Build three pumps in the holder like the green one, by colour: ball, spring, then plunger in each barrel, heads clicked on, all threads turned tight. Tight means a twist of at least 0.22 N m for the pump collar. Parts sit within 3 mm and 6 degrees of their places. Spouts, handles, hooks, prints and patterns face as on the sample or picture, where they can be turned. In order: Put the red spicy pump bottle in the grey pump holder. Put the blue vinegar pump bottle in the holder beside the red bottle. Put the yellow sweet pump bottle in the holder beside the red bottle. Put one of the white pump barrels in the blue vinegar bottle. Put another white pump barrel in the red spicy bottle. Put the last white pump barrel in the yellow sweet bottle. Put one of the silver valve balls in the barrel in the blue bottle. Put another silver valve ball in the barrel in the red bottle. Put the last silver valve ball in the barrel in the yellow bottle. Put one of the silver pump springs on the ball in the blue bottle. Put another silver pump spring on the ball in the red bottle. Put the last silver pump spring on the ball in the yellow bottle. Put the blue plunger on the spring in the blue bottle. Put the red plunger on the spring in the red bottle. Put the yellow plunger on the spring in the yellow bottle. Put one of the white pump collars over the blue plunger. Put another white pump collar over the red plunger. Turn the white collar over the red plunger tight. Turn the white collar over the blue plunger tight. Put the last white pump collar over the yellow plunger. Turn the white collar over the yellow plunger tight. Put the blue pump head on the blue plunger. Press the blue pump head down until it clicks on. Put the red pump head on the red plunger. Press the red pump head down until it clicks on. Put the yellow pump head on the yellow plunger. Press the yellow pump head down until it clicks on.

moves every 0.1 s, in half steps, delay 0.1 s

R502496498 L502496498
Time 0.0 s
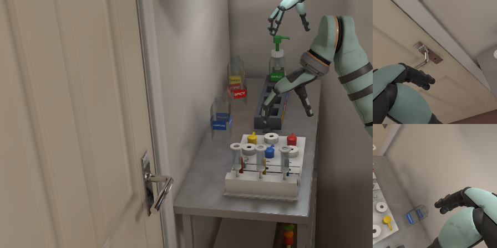C526 R563624641500600500401500483081t513490603i518589604m503590605e643603686 L546638534500600500599500517081t513510603i518411604m503411605e607650508

B501495495
B504483482
L502498504 B507469467
B508461459
B508463462
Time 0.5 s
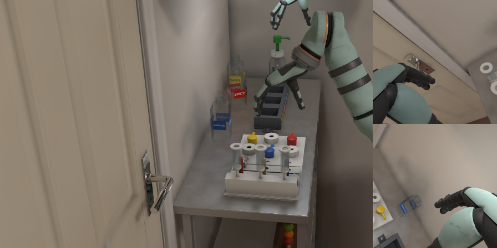C526 R568624664500600500400500494081t513490603i518589604m503590605e650604699 L540638559500600500600500507081t513510603i518411604m503411605e599650525

B506473473
B503489488
hold
hold
hold
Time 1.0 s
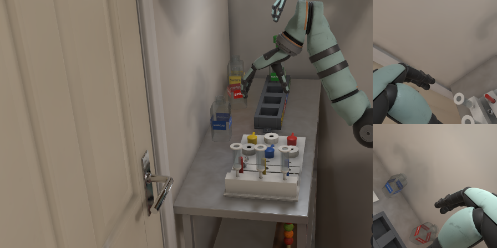C526 R570623670500600501400500497081t513490603i518589604m503590605e654602706 L539638566500600501600500503081t513510603i518411604m503411605e596651534

hold
hold
hold
hold
hold
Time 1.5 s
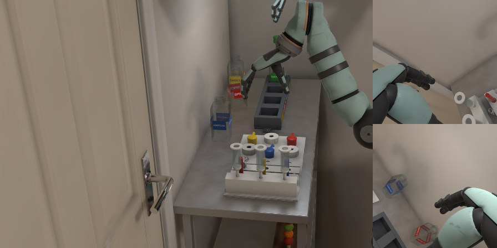C526 R570624674500600499400500497081t513490603i518589604m503590605e655603706 L538638569500600499600500503081t513510603i518411604m503411605e595650535

hold
R501506518500498500500t500503501i500497501m500497500 L510506467500496500500
R493524552500496500500t500505501i500495501m500495500 L517516443500490500500
R474544565500494500500m500495500 L524522427500486500500
R461554558500494500500m500499500 L524520429500488500500
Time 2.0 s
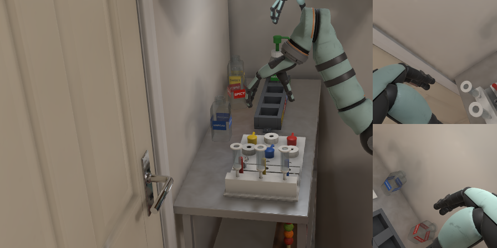C526 R567629681501600500400501494078t513494604i518584605m503585605e656609705 L542641557500600500600500510081t513510603i518411604m503411605e601656533

R472534532502496502500t500513502i500493502m500496501 L512512457
R492508508t500501500i500499500m500498500
Rt500509501i500494501m500497500 L502498494
Rt501518501i500488501m500494500
R504498498500500500500t500496499i500503499m500501500
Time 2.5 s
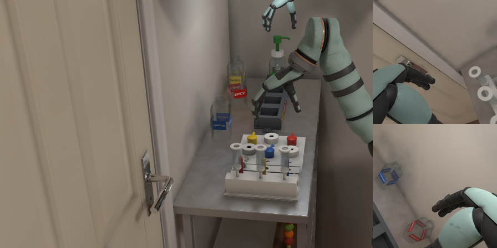C526 R563634685500600500400500492055t513509606i518574607m504580606e655611705 L543643552500600500599500512081t513510603i518411604m503411605e603659533

Rm500502500
L504496498
Ri500503499 L504494498
hold
hold
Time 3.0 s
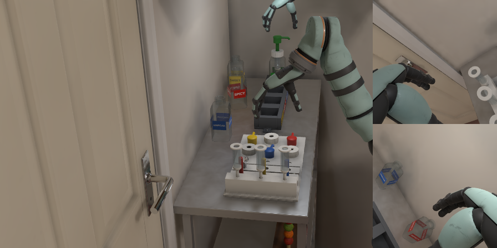C526 R563634686500600500400500492074t513497604i518583605m503582606e655611705 L543643552500600500599500512081t513510603i518411604m503411605e603659534

hold
R484510505500498500500 L500506466
R463526514500496500500 L498516434
R449540519500494500500 L493522415e495520416
R441552525500494500500e454520497 L491524403e494516388
R436558526500492502500e446538493 L492526397e499510370
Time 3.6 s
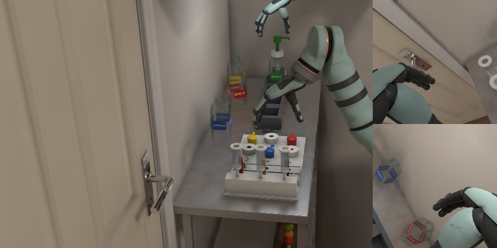C526 R554642690501600500401501488074t513496604i518583605m503583606e646611705 L542647538500600500599500512081t513510603i518411604m503411605e603663516

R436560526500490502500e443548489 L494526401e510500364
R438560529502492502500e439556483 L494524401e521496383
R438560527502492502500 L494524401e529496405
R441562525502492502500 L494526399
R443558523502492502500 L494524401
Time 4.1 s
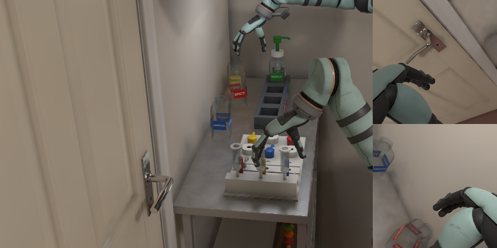C526 R535661699501600500402501479074t513496604i518583605m503583606e629625700 L539656507500600500599500512081t513510603i518411604m503411605e609663486

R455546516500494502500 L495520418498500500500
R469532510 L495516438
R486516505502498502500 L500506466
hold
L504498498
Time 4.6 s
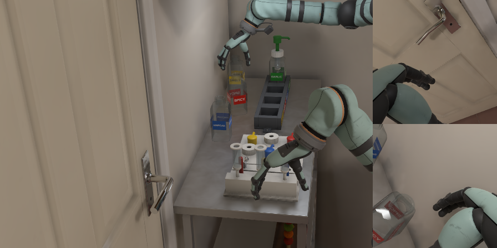C526 R527670701500600500403500476074t513496604i518583605m503583606e621631696 L537659493500600500599500512081t513510603i518411604m503411605e614662477

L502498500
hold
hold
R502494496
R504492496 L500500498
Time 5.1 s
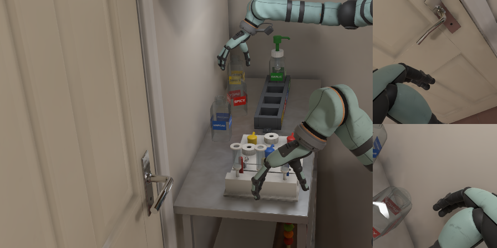C526 R527670701500600500403500476074t513496604i518583605m503583606e621631696 L537659494500600499599500512081t513510603i518411604m503411605e614662477

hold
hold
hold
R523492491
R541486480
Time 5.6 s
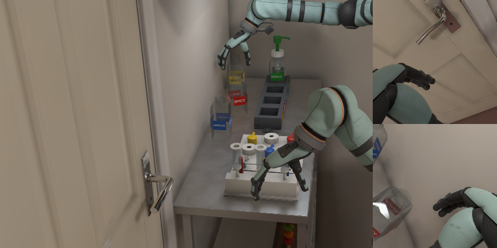C526 R529669701500600500403500476074t513496604i518583605m503583606e623630697 L537660494500600499599500512081t513510603i518411604m503411605e614662477

R540484462 L504496498
R527484445
R499492444
R473502448
R462510466
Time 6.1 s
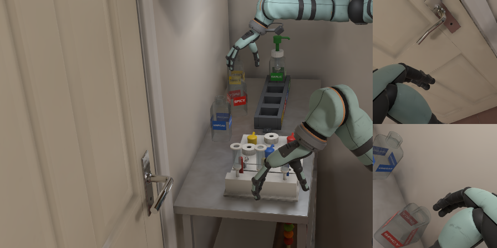C526 R532667688500600500403500476074t513496604i518583605m503583606e626630698 L537660494500600499599500512081t513510603i518411604m503411605e614662477

R465514486
R480508495
R496498498500500500500
hold
hold
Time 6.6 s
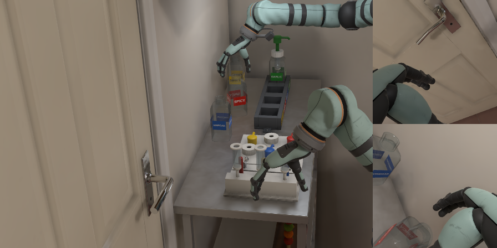C526 R527669687501600500403501476074t513496604i518583605m503583606e621632695 L537660494500600499599500512081t513510603i518411604m503411605e614662477

R502524500
R502552500
R502556500
R502544500
R504524498
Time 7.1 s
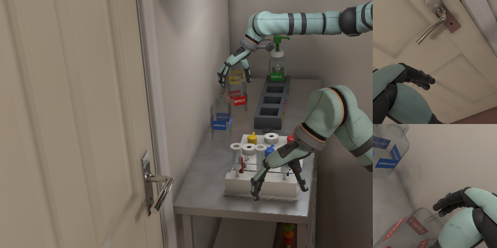C526 R526681687501600500403501476074t513496604i518583605m503583606e621637693 L537660494500600499599500512081t513510603i518411604m503411605e614662477

hold
hold
Rt500503500i500496500m500498500
Rt500509500i500491500m500492500
Rt500512500i500487500m500489500
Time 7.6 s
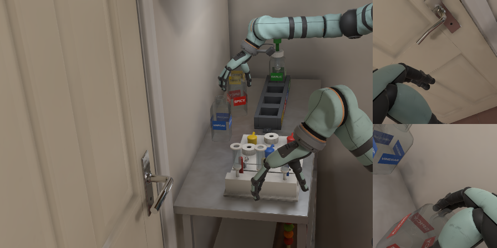C526 R527682687500600500403500476066t513500605i518578605m504580606e622638693 L537660494500600499599500512081t513510603i518411604m503411605e614662477

Rt500512500i500487500m500489500
Rt500505500i500494500
R502496498t500501500i500499500m500500499
Rt500509500i500495500m500499499
Rt501517498i500490499m500496499
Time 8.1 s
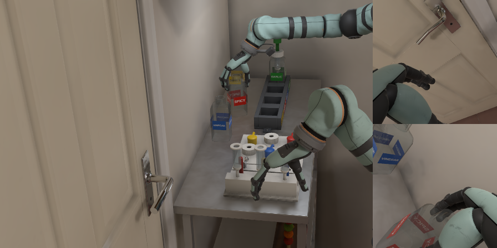C526 R527682687500600500403500476053t513506605i518571605m504572605e622638693 L537660494500600499599500512081t513510603i518411604m503411605e614662477

Rt501523497i499486498m500493499
Rt501521497
Rt501521497i499484498m500491499
Rt502521497m500492499
hold
R502492498500502500500
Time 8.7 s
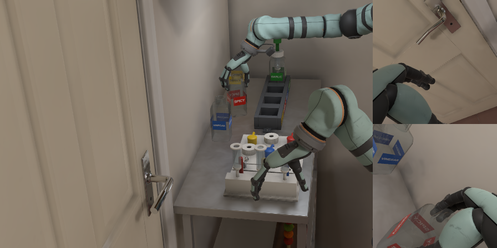C526 R527682687501600500403500476049t513508604i517569605m503570605e622638693 L537660494500600499599500512081t513510603i518411604m503411605e614662477

R504468498500506502500
R510444499498510504500
R532434502496520504500
R554434503494528506500e558466533
R570448504494532508500e576470530
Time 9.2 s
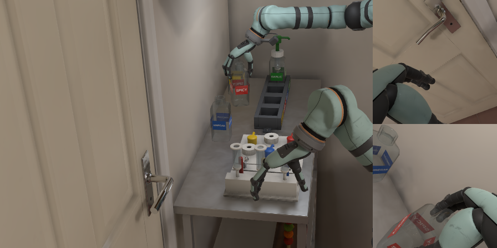C526 R533669687497600497400497491049t513508604i517569605m503570605e630631699 L537660494500600499599500512081t513510603i518411604m503411605e614662477

R580468504492532506500e585474525
R586486505492532506500
R586502503494530506500
R572508502494524504500
R554510503496516502500
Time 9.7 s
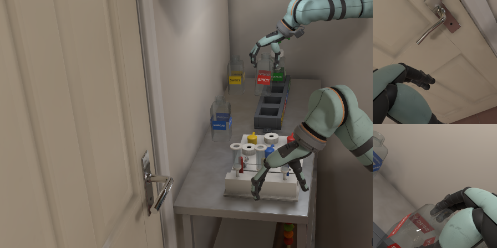C526 R555667688489599492403491521049t513508604i517569605m503570605e654627702 L537660494500600499599500512081t513510603i518411604m503411605e614662478

R528508502498508500500
hold
R502498498
Rt500522496
hold
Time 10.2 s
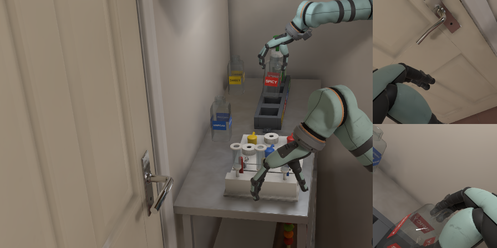C526 R557668689489599492403491523049t513508604i517569605m503570605e657628702 L537660494500600499599500512081t513510603i518411604m503411605e614662478

hold
R504496498
R504496500
hold
R502496498
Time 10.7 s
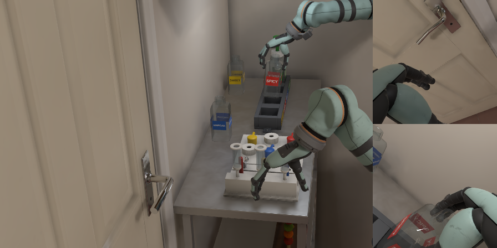C526 R558668689489599492403491523049t512508604i517569605m503570605e658628702 L537660494500600499599500512081t513510603i518411604m503411605e614662478

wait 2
R504502498
R506508496t502522497
R506510496
R504510498500502500500
R506504502
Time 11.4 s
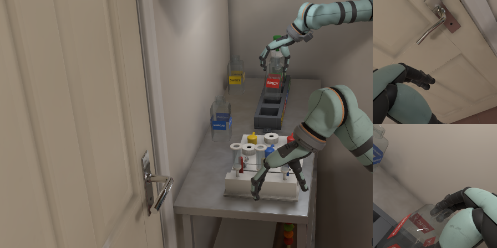C526 R558671688489599492403491524049t512508604i517569605m503570605e658629701 L537660494500600499599500512081t513510603i518411604m503411605e614662478

R508500502502500498500
R500504496504500494500
R490510491507500488500
R485518487509500486500
R485522487509500486500
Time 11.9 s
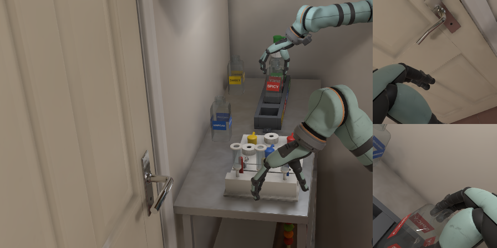C526 R557673688495600496403496524049t512508604i517569605m503570605e653629702 L537660494500600499599500512081t513510603i518411604m503411605e614662478

R492522492507500490500
R500520496
R504514498
R504510500
hold
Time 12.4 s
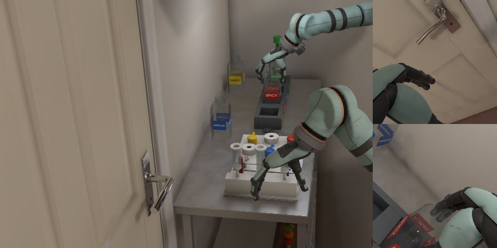C526 R556680687501600500403501524049t512508604i517569605m503570605e650631701 L537660494500600499599500512081t513510603i518411604m503411605e614662478

hold
hold
hold
Rt502516498i500489499m500495499
R502496498t501506500i500496500m500498500
Rt500499500i500501500m500501500
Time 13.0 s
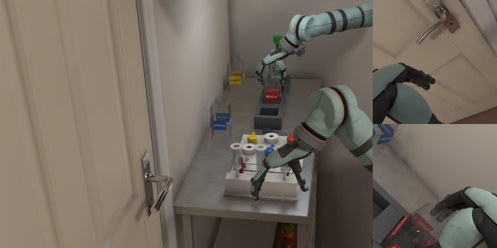C526 R556680687501600500403501524051t512507604i517570605m503571605e650631701 L537660494500600499599500512081t513510603i518411604m503411605e614662478

Ri500501500m500501500
Rt500499500i500502500m500502500
Rt500499500i500502500m500502500
Rt500495500i500505500m500506500
Rt500491500i500509500m500509500
Rt500493500i500507500m500506500
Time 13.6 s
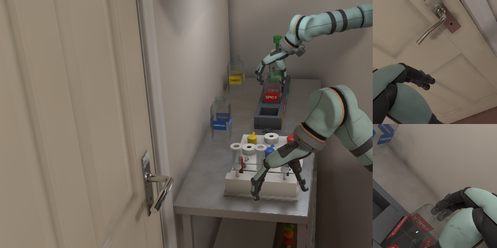C526 R556680687501600500403501524061t512503604i518575605m503576605e650631701 L537660494500600499599500512081t513510603i518411604m503411605e614662478

Rt500497500
hold
hold
R502470498
R502444498t501498500i500502500m500502500
R498438494500496500500
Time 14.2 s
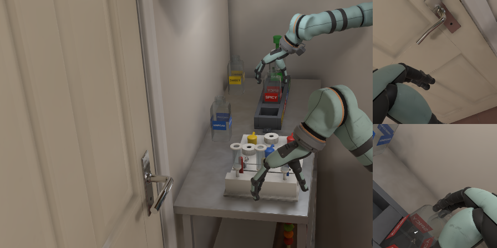C526 R556675687501600500403501524072t512497604i518581605m503581605e650627702 L537660494500600499599500512081t513510603i518411604m503411605e614662478

R491442485500488500500
R477458475502478502500e476488503
R466476464504468502500e462508496
R462486460504464502500e458512494
R464490460504464504500e462510494
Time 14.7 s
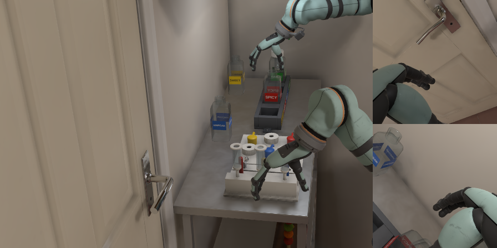C526 R549666681500600502400499504075t513495604i518583605m503582605e642624703 L537660494500600499599500512081t513510603i518411604m503411605e614662478

R468492462504464504500e464512492
R470492464502464504500
R470494466504464502500
R470496466504464502500
R470494466504464504500
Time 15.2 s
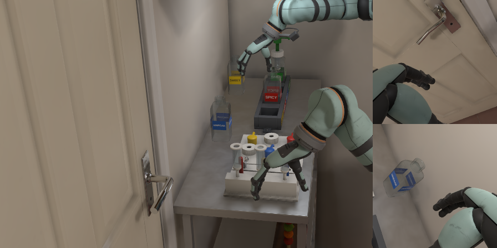C526 R540665671496600505405498469075t513496604i518583605m503582605e631628700 L537660494500600499599500512081t513510603i518411604m503411605e614662478

R470496466504464504500
R472496466504464504500
R472498466504464502500
R472498466504464502500
R470498466504464504500
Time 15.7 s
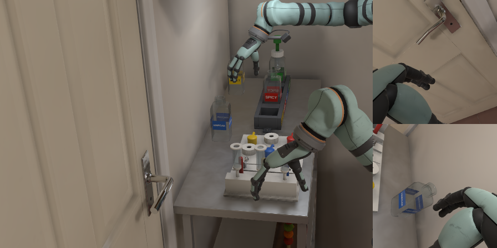C526 R531665662492599506421497438075t513496604i518583605m503582605e619631695 L537660494500600499599500512081t513510603i518411604m503411605e614662478

R470500468504464504500
R470500466504464502500
R470500464504464502500
R468502464504464504500
R466502462504464504500
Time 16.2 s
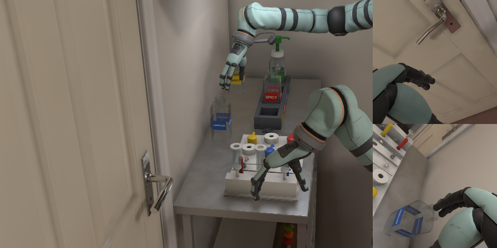C526 R521666653487599506448498415075t513496604i518583605m503582605e605634686 L537660494500600499599500512081t513510603i518411604m503411605e614662478

R466506462504466502500
R468512466504468502500
R474516470504474502500
R487510483502486502500
hold
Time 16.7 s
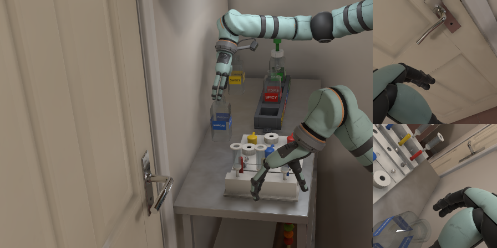C526 R512670644484599504475500403075t513496604i518583605m503582605e594634675 L537660493500600499599500512081t513510603i518411604m503411605e614662477

hold
R504496500
R502500498
R504524496
R504548496
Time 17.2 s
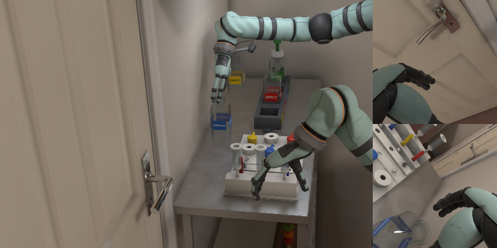C526 R512672644483598504475500403075t513496604i518583605m503582605e594635674 L537660494500600499599500512081t513510603i518411604m503411605e614662477

R504552498
R504544500
R504524500
hold
hold
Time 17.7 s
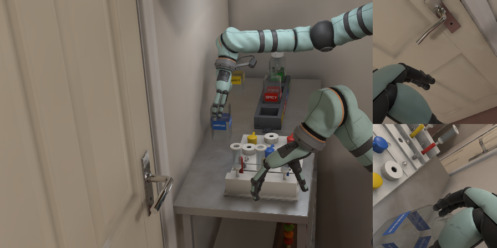C526 R512682643483599504475500403075t513496604i518583605m503582605e595640672 L537660494500600499599500512081t513510603i518411604m503411605e614662477

R502496500t500504500i500497500m500497500
Rt500509500i500491500m500492500
Rt500512500i500488500m500488500
Rt500512500i500488500m500488500
Rt500503500i500498500m500499500
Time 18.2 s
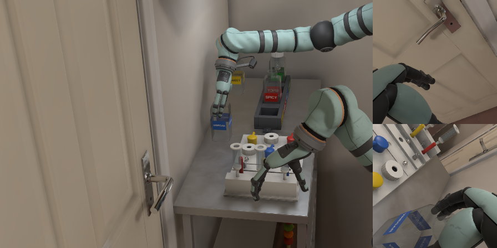C526 R512682644483598504475500403053t513506604i518571605m503571605e595639672 L537660494500600499599500512081t513510603i518411604m503411605e614662477

Rt500509500i500496500m500499500
Rt500518498i500491499m501497499
Rt501521498i500487499m501493499
hold
Rt502521497i499484499m500490499
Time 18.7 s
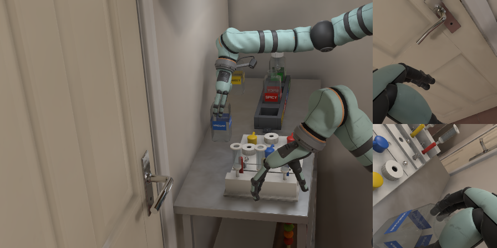C526 R512682644483598504475500403050t513509605i518571605m504572605e595639672 L537660494500600499599500512081t513510603i518411604m503411605e614662477

hold
hold
R502466498500504500500
R502434498500510500500
R502412500498520502500
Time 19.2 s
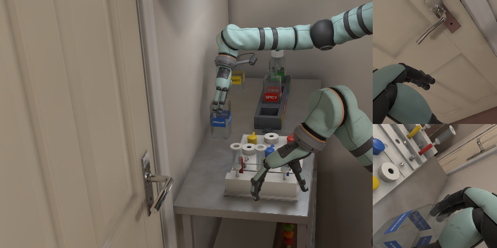C526 R512675644483598505472500404049t513508605i517570606m503570605e595637675 L537660494500600499599500512081t513510603i518411604m503411605e614662477

R502396500496526502500
R504392500496530500500
R506396502496530500500
R511412511496528500500e509466525
R521432523498526500500e519474527
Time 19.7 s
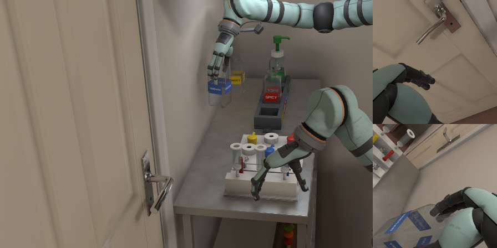C526 R513649645484599506447497415049t513508605i517570606m503570605e597626683 L537660494500600499599500512081t513510603i518411604m503411605e614662478

R536458544498528502500
R551476563496530502500
R558490573496532500500
R560496577496534500500
R560498577496536500500
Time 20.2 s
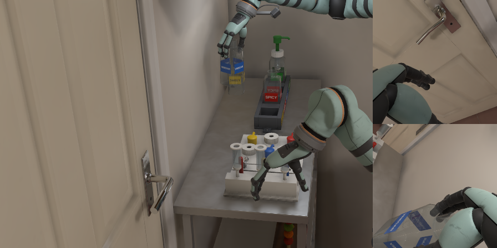C526 R526643662485599508424494435049t513508605i517570606m503570605e616621697 L537660494500600499599500512081t513510603i518411604m503411605e614662477

R560498575496536500500
R560496573498534500500e584472531
R558496573498534500500e581476523
R560498575496536500500e579478516
R562498578496536500500e574488510
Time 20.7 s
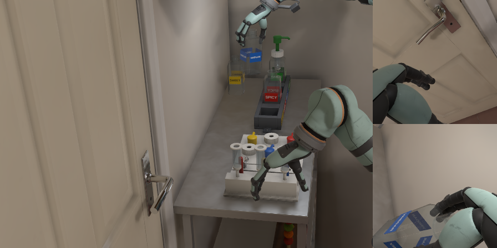C526 R543643684487599509407491465049t513508605i517570606m503570605e640613705 L537660494500600499599500512081t513510603i518411604m503411605e614662477

R562498580498536500500
R562498580498536500500
R560500577498534500500
R554506571498530500500
R543528554498528500500
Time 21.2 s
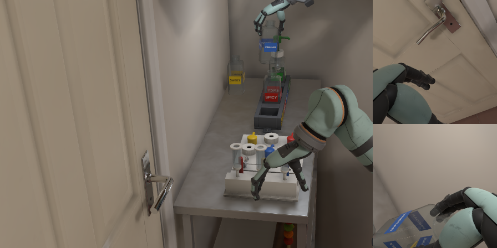C526 R559643705489599509401490496049t513508605i517570606m503570605e658617705 L537660494500600499599500512081t513510603i518411604m503411605e614662478

R530552536498526500500
R515576519498526498500t500522497i500486498m500493499
R508590506498526498500e507556484
R504578500500520500500e503554484
R502554496500514502500
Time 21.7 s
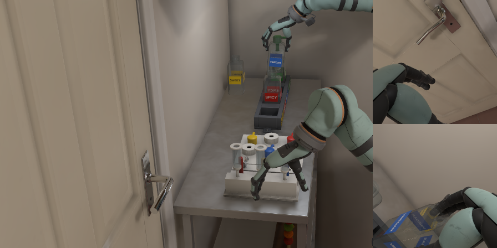C526 R563666710492599509403490521049t513508605i518570606m503570605e662629701 L537660494500600499599500512081t513510603i518411604m503411605e614662478

R502526496500508502500
hold
hold
R502496498
R502498498
R504502498500500498500
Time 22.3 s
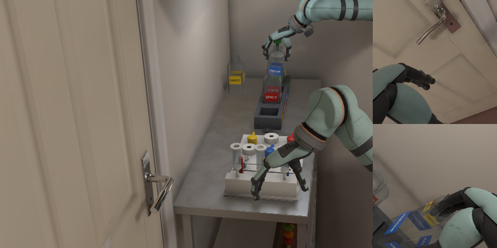C526 R563668710492599509403490523049t512508605i518570605m503570605e662631700 L537660494500600499599500512081t513510603i518411604m503411605e614662478

R504508498
R504510498
R504508498
R506504500
R508502502500500498500t502522496
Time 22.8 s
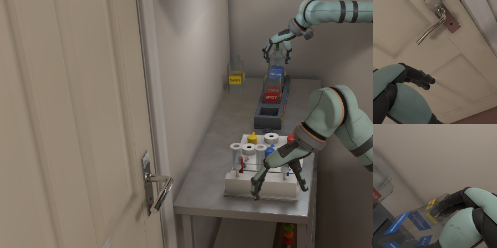C526 R563671710493599509403491523049t512508605i518570605m503570605e663633699 L537660494500600499599500512081t513510603i518411604m503411605e614662478

R500504496502500494500
R491510489507500488500
R487518489509500484500
R487522489509500486500
R492522492506500492500
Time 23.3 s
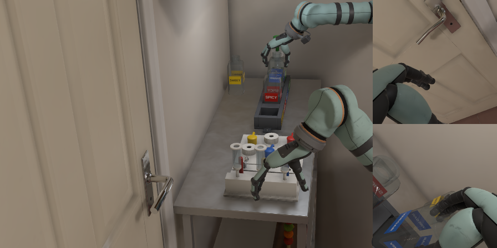C526 R561676709503599515403499523049t513509604i518570605m503571605e656632701 L537660494500600499599500512081t513510603i518411604m503411605e614662478

R498520496
R502514498
R504508498
hold
R502498498
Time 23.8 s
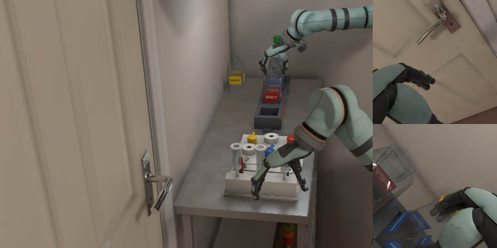C526 R561680709504599516403500523049t513509604i518570605m503571605e656634700 L537660494500600499599500512081t513510603i518411604m503411605e614662478

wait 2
R502496498t501516498i500489499m500494499
Rt500506500i500496500m500498500
Rt500499500i500501500m500501500
Rt500499500i500501500m500501500
Rt500499500i500502500m500502500
Rt500499500i500502500m500502500
Rt500495500i500505500m500506500
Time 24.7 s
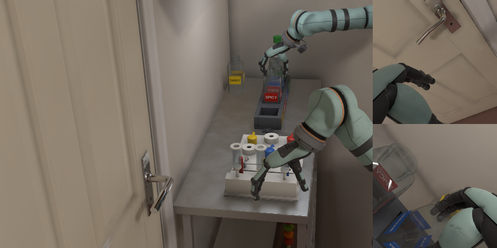C526 R561681709504599516403500523056t513505604i518573606m503573606e655634700 L537660494500600499599500512081t513510603i518411604m503411605e614662478

Rt500491500i500509500m500509500
Rt500493500i500506500m500506500
Rt500497500
hold
hold
R502470498
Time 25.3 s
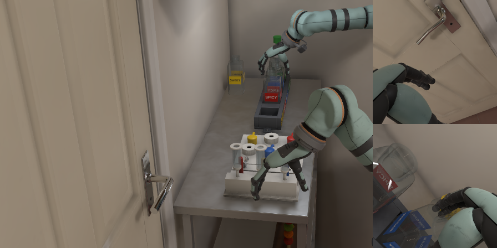C526 R561680709504599516403500523070t513498604i518580606m503581606e655634700 L537660494500600499599500512081t513510603i518411604m503411605e614662478

R502444498t500498500i500502500m500502500
R500436498498506502500
R498438502498512504500t500499500
R491452510496522506500
R483468515493532510500
